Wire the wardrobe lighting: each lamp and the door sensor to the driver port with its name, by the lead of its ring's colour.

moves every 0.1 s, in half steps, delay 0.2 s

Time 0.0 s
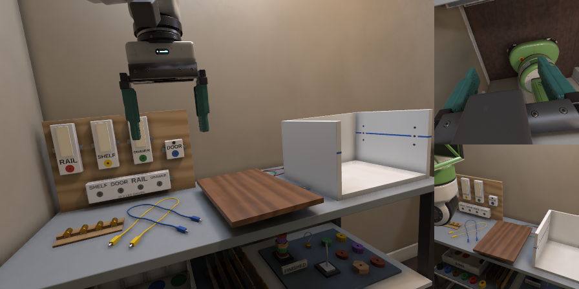C509 R484511331500600500595500530094e478470251

hold
B502500501
B507500502
B513501503
B520501505
B526501507
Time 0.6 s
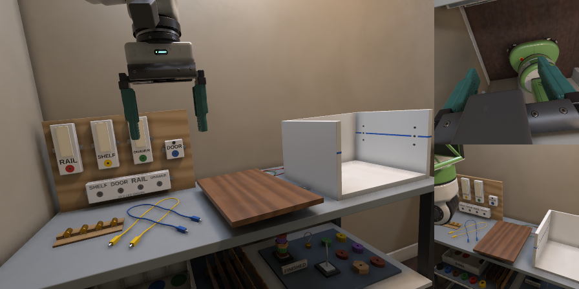C509 R482511333500600500595500530094e476470253

B531502509
B535502510
B538502510
B540503511
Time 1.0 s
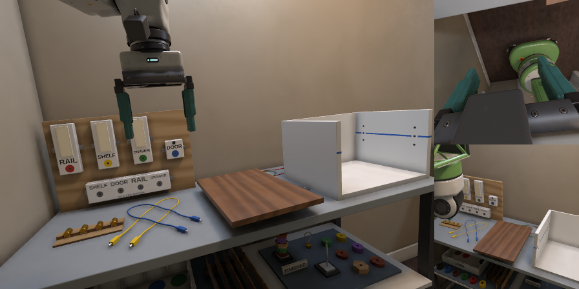C509 R475511343500600500595500533094e471470263

B541503511
B541502511
B540502511
B537502510
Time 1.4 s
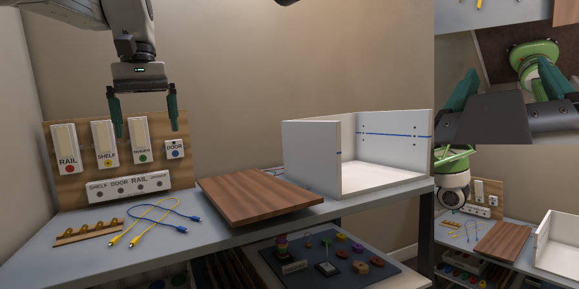C509 R464511356500600500593500536094e463470276

B533502509
B529502508
B523501506
B517501505
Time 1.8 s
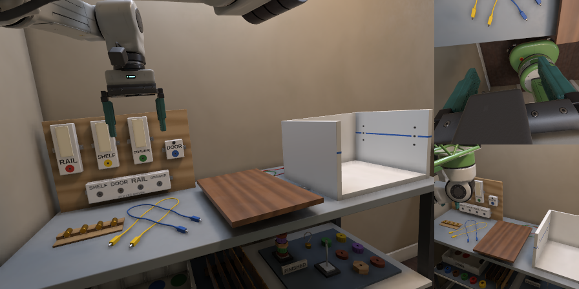C509 R456511366500600500592500538094e458470284

B511501503
hold
hold
hold
